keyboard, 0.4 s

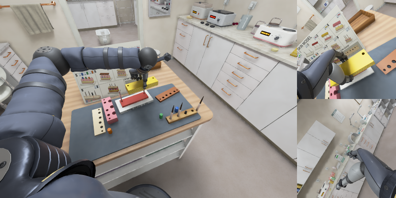R 567 34 17, 59 0 81, 80 11 -58, 96, tips 15 -12 123, 21 106 124, 4 106 125, -13 107 122, -28 104 102. L -36 394 490, 0 100 0, 45 0 -89, 48, tips 15 -15 125, 24 -78 126, 6 -78 125, -10 -42 56, -22 -42 51. Base. Head 25 47. Camera 558, 0 73 69, 100 0 0

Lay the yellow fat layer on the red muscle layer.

L> a47 r2 w4 x15
